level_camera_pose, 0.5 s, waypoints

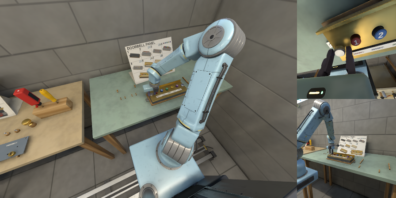R 40 552 479, 0 100 1, 97 0 25, 31. Base. Camera 615, 0 79 61, 100 0 0
R510638370500600501597500525031 B500500500

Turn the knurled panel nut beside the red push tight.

R509638371500600501584499554031
